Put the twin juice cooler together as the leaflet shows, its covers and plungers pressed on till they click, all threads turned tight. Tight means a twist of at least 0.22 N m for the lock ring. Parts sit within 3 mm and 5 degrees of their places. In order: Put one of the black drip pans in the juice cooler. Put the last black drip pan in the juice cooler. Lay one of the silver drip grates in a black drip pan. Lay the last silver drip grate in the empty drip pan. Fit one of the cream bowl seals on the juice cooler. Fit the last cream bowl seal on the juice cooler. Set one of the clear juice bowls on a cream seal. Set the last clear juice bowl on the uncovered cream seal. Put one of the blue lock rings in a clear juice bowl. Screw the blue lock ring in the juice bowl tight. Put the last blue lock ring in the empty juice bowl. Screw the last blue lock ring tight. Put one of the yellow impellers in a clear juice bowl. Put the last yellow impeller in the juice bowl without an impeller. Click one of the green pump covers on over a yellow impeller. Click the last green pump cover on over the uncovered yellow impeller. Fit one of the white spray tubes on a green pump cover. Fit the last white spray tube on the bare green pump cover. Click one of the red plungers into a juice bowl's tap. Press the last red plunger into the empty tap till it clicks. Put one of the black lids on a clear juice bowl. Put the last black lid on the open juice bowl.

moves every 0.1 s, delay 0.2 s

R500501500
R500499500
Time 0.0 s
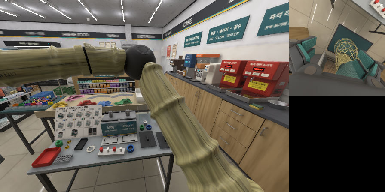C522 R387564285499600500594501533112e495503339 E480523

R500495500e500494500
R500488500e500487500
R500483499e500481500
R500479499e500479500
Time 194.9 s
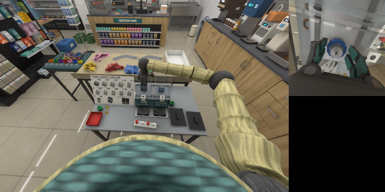C550 R498653408499600500486500401064e607589355 E501550

R500501499501454500500e500494501
R500500500501449500500e499497501
R500501500500448499500e499496501
R500500500500448499500e499495501
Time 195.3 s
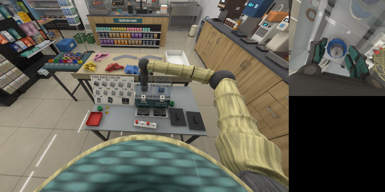C550 R498653408499600501526501404064e607588355 E501550

R500500500500448500500
R500501500501448500500e501496500
R500501500501449500500e501497500
R500501499500450500500e501496500
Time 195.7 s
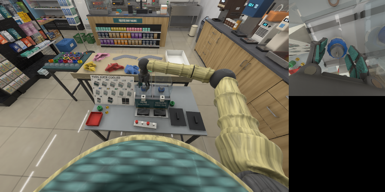C550 R499653408499600500587501451064e607586355 E501550

R500500500500450499500e499495501
R500500500501450499500e499495501
R500500500501450500500e501496500
R500500500500451500500e500498500
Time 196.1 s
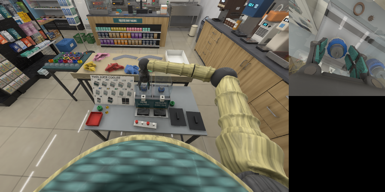C550 R499653408499600500597501525064e607584355 E501550

R500501500500451500500e500498500
R499501500501451500500e501495500
R500501499501451500500e501496500
R500500500501450499500e500498500
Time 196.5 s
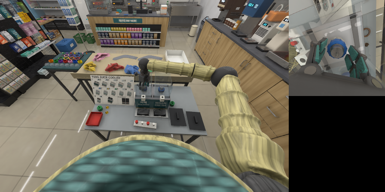C550 R499653408499600500553500585064e607583355 E501550

R500500501501450499500
R499501500500451500500e498498501
R499500500500451500500e500501500
R500501500500450500500
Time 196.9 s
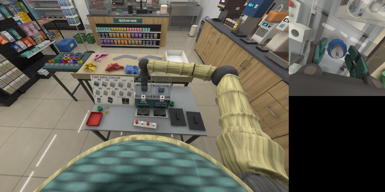C550 R499653408499600501481499598064e607581355 E501550

R500500500501450500500e501495500
R500500499501451500500e500500500
R500501499500464500500
R500501500500484500500
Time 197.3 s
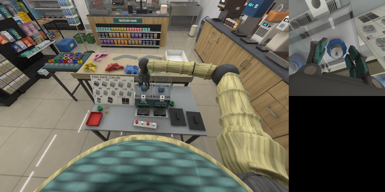C550 R499653408499600500419499559064e607580356 E501550

hold
R499500500500500500482
hold
hold
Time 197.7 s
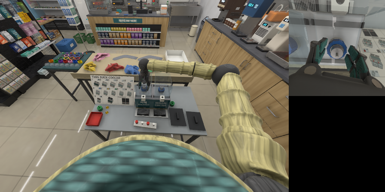C550 R499653408499600500404499529064e607580356 E501550

hold
hold
hold
hold
hold
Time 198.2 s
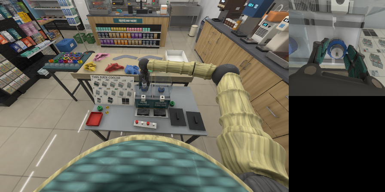C550 R499653408499600500404499530055e607580356 E501550

hold
R499501500500513500500e500502500
R499501500500533500500e500502500
R500501500500546500500e500502500
R500501500500549500500e501505499
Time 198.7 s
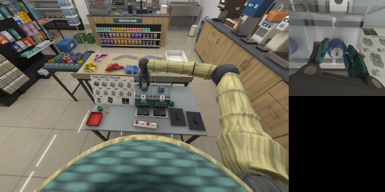C550 R499653408499600500407499537055e607580356 E501550

R500501500499549500500
R500501500499550500500e500501500
R500501499499550500500e500504500
R500501499499549500500e501506499
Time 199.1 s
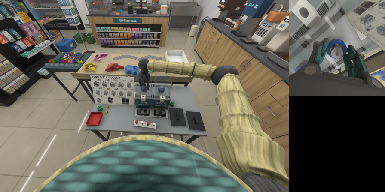C550 R499653408499600501454499589055e607581355 E501550

R500501499499549500500
R500501499499550501500e499505500
R499501499499550501500
R499501499499550501500e499506500
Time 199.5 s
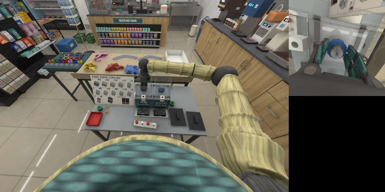C550 R499653408500600501536499593055e607583355 E501550

R499501499499549501500
R499501499499549501500e501506499
R499501499499550501500e501507499
R499501499499550502500e501506499
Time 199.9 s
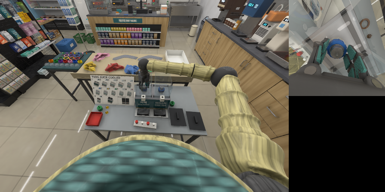C550 R499653408500600502586499552055e607583355 E501550

R499501499499551502500e503505498
R499501499499551502500e502509498
R499501499499552503500
R499501499500552503500e503507498
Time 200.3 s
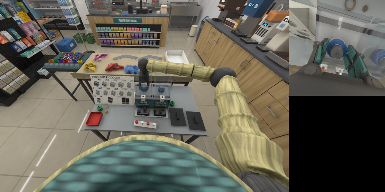C550 R499653408501600501598499478055e606585355 E501550

R499501499500552502500e502510498
R499501499500552502500
R499500499501552502500e503505498
R498500499501550501500e502508498
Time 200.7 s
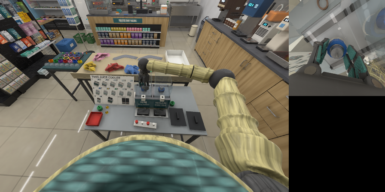C550 R499653408501600500554500416055e606588355 E501550

R498500499501534501500
R498500499501514501500
hold
hold
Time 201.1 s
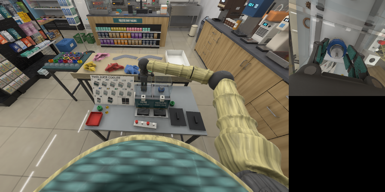C550 R499653408500600500489500401055e606589355 E501550

R499500499501499501510
R499500499501499501508
hold
hold
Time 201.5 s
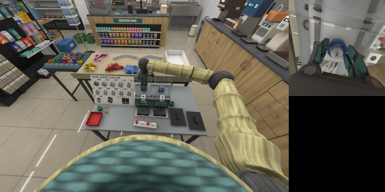C550 R499653408499600500486500401060e607589355 E501550

R500501500500498500500
R499501500500482500500e500500500
R499500500501462500500e500499500
R500500500501451500500
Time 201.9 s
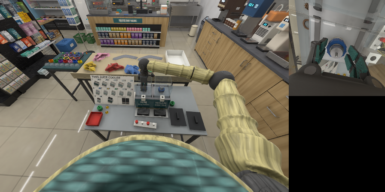C550 R499653408499600500487500401063e607589354 E501550

R500501500500448499500e500493501
R500501500500448499500e499497501
R500501499500448500500e501497500
R500500500501448500500e501495500
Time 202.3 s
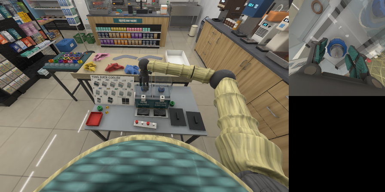C550 R499653408499600501551501414063e607588355 E501550

R500500500501448500500e499495501
R500500500501449500500e499496501
R500501500500450499500e499495501
R500501500500450499500e499495501
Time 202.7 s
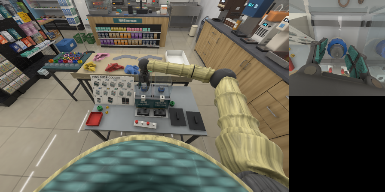C550 R499653408499600501597501476063e607586355 E501550

R499500500501450500500e501495500
R500500499501451500500e501496500
R501501499500451500500e501496500
R500501500500451500500e500498500
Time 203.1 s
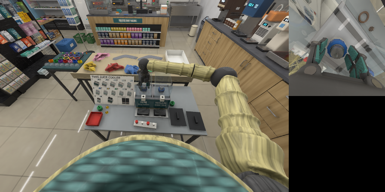C550 R499653408499600501587501550063e607584355 E501550

R499500501501451500500e500498500
R499500500501450499500e498497501
R500501499501450499500
R500500500500451500500e501496500
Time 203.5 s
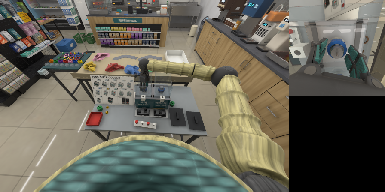C550 R499653408499600500530500595063e607583355 E501550

R500500500500451500500e500500500
R500501500501450500500e500500500
R500501500501450500500
R500501500500451499500e498498501
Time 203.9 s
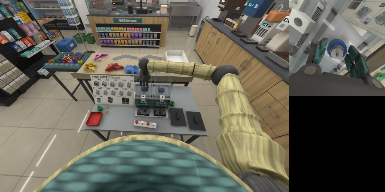C550 R499653408499600500457499590063e607581355 E501550

R499500500500454500500
R499501500500471500500
hold
hold
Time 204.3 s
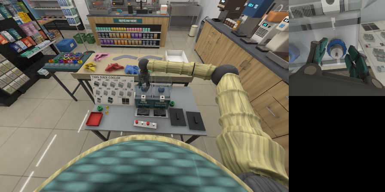C550 R499654408499600500407499538063e607580356 E501550

R500501500500500500483
hold
hold
hold
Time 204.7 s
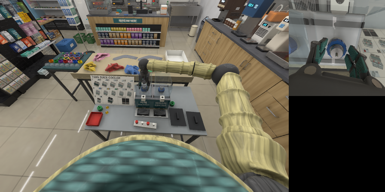C550 R499654409499600500404499529061e606579356 E501550

R499500499500504500500e502503499
R499501499500521500500e502504499
R499501499500540500500e502503499
R499501499500548500500e501505499
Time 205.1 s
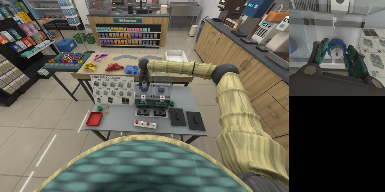C550 R499653408499600500405499531056e606580356 E501550

R499501499500549501500
R500501499500550501500e502502499
R500501499499550501500e502505499
R499501499499550501500e502504499
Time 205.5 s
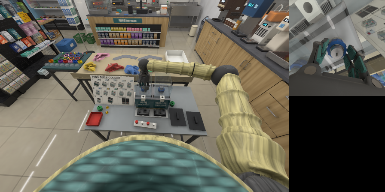C550 R499654408499600501444499583056e606581355 E501550

R499500499500550501500e501505499
R499500499499549500500
R499500499499549501500e501505499
R499500499499550501500
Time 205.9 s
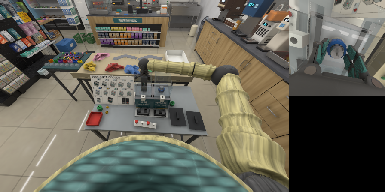C550 R499653408499600501517499599056e607582355 E501550

R499500499499550501500e501506499
R499500499499550501500
R499500499499549501500e501506499
R499500499499549501500e501507499
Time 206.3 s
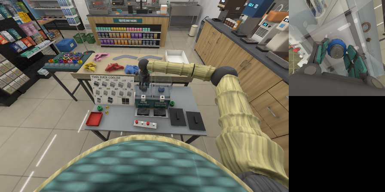C550 R499654408500600501579500561056e607584355 E501550

R499500499499550502500e503507498
R499500499499551502500e503506498
R499500499499552502500e503506498
R499500499500552502500e503506498
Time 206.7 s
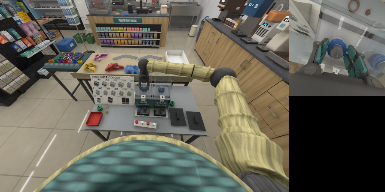C550 R499653408501600501600500490056e606585355 E501550

R499500499500552502500e502509498
R499500499500552502500
R499500499500552502500e502508498
R499500499501552502500
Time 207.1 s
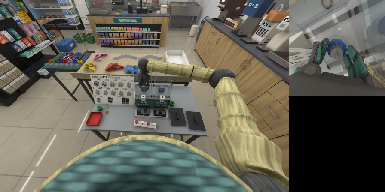C550 R499653408501600500563500423056e606587355 E501550

R499500499501546502500e502508498
R499500499501526501500
hold
hold
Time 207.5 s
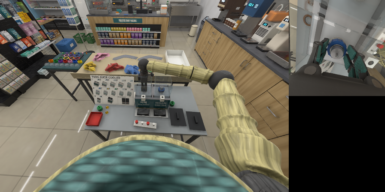C550 R499654408500600500493500400056e606590355 E501550

R499500499501500501510
R499500499501500501508
hold
hold
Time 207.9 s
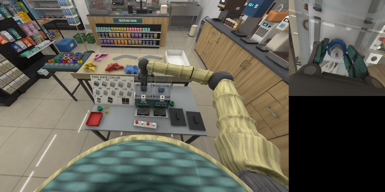C550 R499654408500600500486500401057e606590354 E501550

R500501500500499500500
R500501500500484500500
R500500500501463500500e500494501
R500500500501451500500e501497500
